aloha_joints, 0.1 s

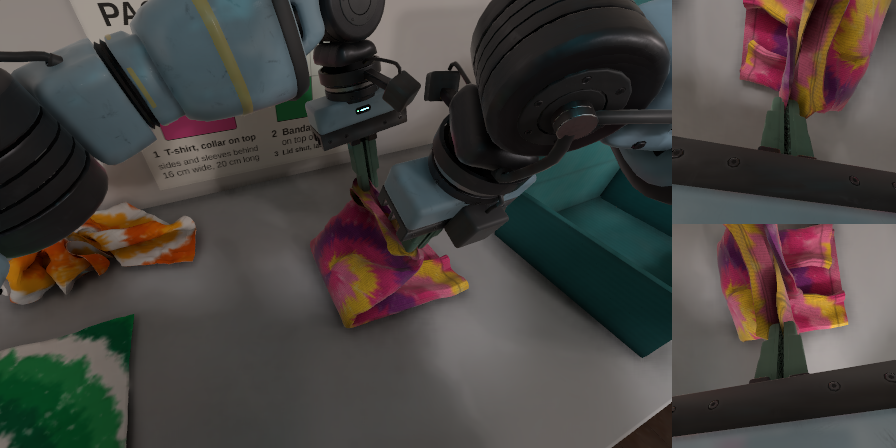R joints 146 34 -89 119 -88 85 64, 482 -89 125, 33 11 -94, 37 -93 3, 3. L joints 137 1 -83 55 104 -94 -103, 601 -46 124, -4 -21 -98, -35 92 -18, 3. Torso joints 256. Base. Head 0 42. Camera 242 0 363, 74 0 -67, 0 -100 0
[2.393, 0.012, -1.441, 0.957, 1.807, -1.640, -1.801, 0.02, 2.555, 0.598, -1.545, 2.083, -1.538, 1.489, 1.119, 0.03, 0.256, 0.000, 0.000, 0.000, -0.002, 0.732]

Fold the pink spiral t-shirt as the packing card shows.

[2.373, -0.027, -1.457, 0.919, 1.781, -1.604, -1.813, 0.00, 2.521, 0.650, -1.561, 2.107, -1.572, 1.465, 1.096, 0.01, 0.256, 0.000, 0.000, 0.000, -0.003, 0.733]
